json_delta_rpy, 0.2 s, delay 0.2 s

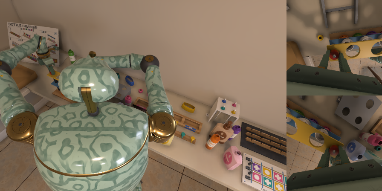R 414 69 184, 0 0 -100, 25 -97 0, 29. L 586 385 185, 0 0 -100, -76 -66 0, 28. Base. Camera -258 -113 902, 67 -9 -74, -5 -100 8

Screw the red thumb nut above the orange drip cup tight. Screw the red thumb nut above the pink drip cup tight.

{"right": {"position": {"x": -0.2, "y": 0.2, "z": -0.3}, "rotation": {"roll": -0.1, "pitch": -0.2, "yaw": -22.7}, "grip": 0.13}, "left": {"position": {"x": -0.1, "y": 0.4, "z": 0.0}, "rotation": {"roll": 0.0, "pitch": 0.1, "yaw": -16.7}, "grip": 0.13}}
